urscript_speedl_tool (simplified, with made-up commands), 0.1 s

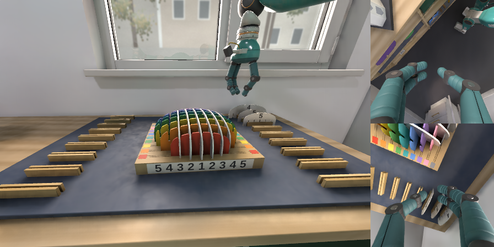R 188 56 460, 2 100 0, -50 0 87, 20, tips 0 -19 146, 12 18 147, -12 18 147. L -497 -53 -124, -4 100 4, 73 6 -68, 20, tips 0 19 145, 12 -18 147, -12 -18 147. Base. Head -21 21. Camera 206, 0 36 93, 100 0 0

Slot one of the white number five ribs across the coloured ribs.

right: speedl(in_tool([-0.179, -0.016, 0.007, -0.08, 0.02, 0.69]), a=5)
right: rq_move(214)
right: set_thumb([0.000, 0.000, 0.000])
right: set_index([0.000, 0.000, 0.000])
right: set_middle([0.000, 0.000, 0.000])
left: speedl(in_tool([0.000, 0.000, 0.000, 0.00, 0.00, 0.00]), a=5)
left: rq_move(214)
left: set_thumb([0.000, 0.000, 0.000])
left: set_index([0.000, 0.000, 0.000])
left: set_middle([0.000, 0.000, 0.000])
set_base([0.000, 0.000, 0.00])
set_head([0.00, 0.00])
